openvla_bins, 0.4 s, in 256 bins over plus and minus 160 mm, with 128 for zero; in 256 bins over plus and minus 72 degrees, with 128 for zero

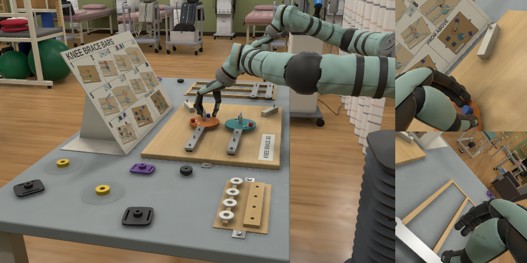R 229 -260 1480, 1 93 37, -97 -7 21, 34, tips 12 16 104, 18 62 105, 3 63 105. L 34 -57 1187, 1 93 37, 98 7 -21, 21, tips 12 -23 105, 20 -56 105, 5 -56 106. Base. Camera 432, -1 -93 -37

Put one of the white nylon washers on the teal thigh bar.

128 128 128 128 128 128 108 128 128 128 128 128 128 128 128 128 128 99 112 128 128 128 64 128 128 128 128 128 128 128 128 128 128 128 128
